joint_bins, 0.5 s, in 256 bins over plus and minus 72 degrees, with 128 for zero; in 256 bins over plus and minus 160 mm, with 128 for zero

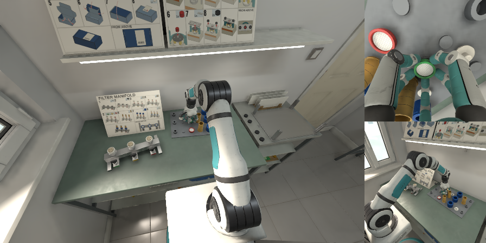R joints 1 52 80 -1 48 21, 692 -10 36, 0 -1 -100, 93 -37 0, 37, tips 0 -28 146, 26 -8 146, 15 21 147, -15 21 146, -26 -9 147. Torso joints 713. Base. Camera 21 173 817, 65 -12 -76, -18 -98 0

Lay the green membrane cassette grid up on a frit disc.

117 116 140 128 128 127 36 128 128 128 128 128 128 128 128 128 128 128 128 128 128 128 128 128 128 128
